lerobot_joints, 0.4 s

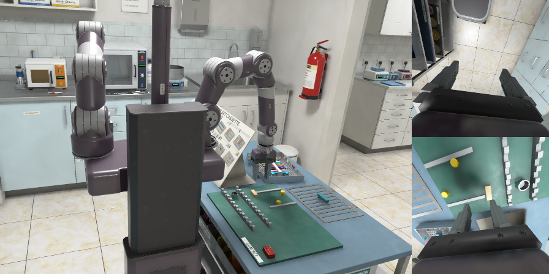R joints 83 20 48 100 0 11 -78, 100 -493 98, 0 -1 -100, 9 100 -1, 44. L joints -7 14 31 108 0 27 7, 386 148 199, 0 0 -100, 0 100 0, 94. Torso joints 831. Base. Camera -1034 251 776, 86 -36 -36, -36 -93 7
{"right_j1.pos": 82.7, "right_j2.pos": 20.2, "right_j3.pos": 48.1, "right_j4.pos": 100.1, "right_j5.pos": 0.1, "right_j6.pos": 10.8, "right_j7.pos": -77.7, "right_grip.pos": 47, "left_j1.pos": -7.1, "left_j2.pos": 13.6, "left_j3.pos": 30.9, "left_j4.pos": 108.2, "left_j5.pos": -0.1, "left_j6.pos": 27.3, "left_j7.pos": 7.2, "left_grip.pos": 100, "t1.pos": 831.3, "forward.pos": 0.0, "left.pos": 0.0, "turn_left.pos": 0.0}

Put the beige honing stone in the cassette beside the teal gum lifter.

{"right_j1.pos": 82.3, "right_j2.pos": 21.2, "right_j3.pos": 52.0, "right_j4.pos": 101.9, "right_j5.pos": -0.6, "right_j6.pos": 4.4, "right_j7.pos": -77.2, "right_grip.pos": 47, "left_j1.pos": -7.0, "left_j2.pos": 13.6, "left_j3.pos": 30.9, "left_j4.pos": 108.3, "left_j5.pos": 0.0, "left_j6.pos": 27.2, "left_j7.pos": 7.0, "left_grip.pos": 100, "t1.pos": 831.4, "forward.pos": 0.1, "left.pos": 0.1, "turn_left.pos": 0.0}
